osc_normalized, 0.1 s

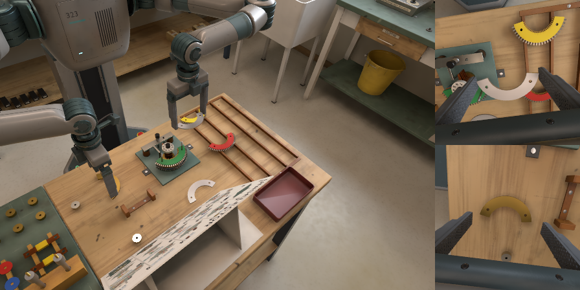R 500 -220 54, 0 0 -100, 100 -2 0, 128. L 500 115 116, 5 1 -100, -1 100 1, 113. Base. Camera 1067 -339 821, -44 48 -76, 66 75 9

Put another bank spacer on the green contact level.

[0.000, 0.000, 0.000, 0.000, 0.000, 0.000, -1.00, 0.054, -0.144, 0.003, -0.002, -0.010, -0.006, -0.67, 0.000, 0.000, 0.000]
